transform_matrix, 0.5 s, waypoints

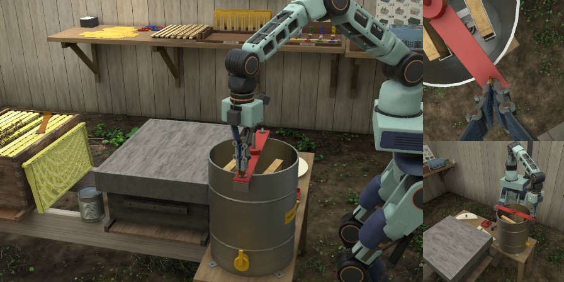R 467 429 409, -1 1 -100, -93 36 1, 3. Base. Camera 232 1605 1000, 24 -88 -40, -97 -25 -2
matrix: -0.363 -0.932 -0.008 0.467 -0.932 0.363 0.014 0.429 -0.010 0.012 -1.000 0.409; gripper: 0.003
base: 0.000 0.000 0.000

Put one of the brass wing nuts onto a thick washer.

matrix: -0.999 -0.052 -0.013 0.467 -0.052 0.999 0.000 0.427 0.013 0.001 -1.000 0.407; gripper: 0.000
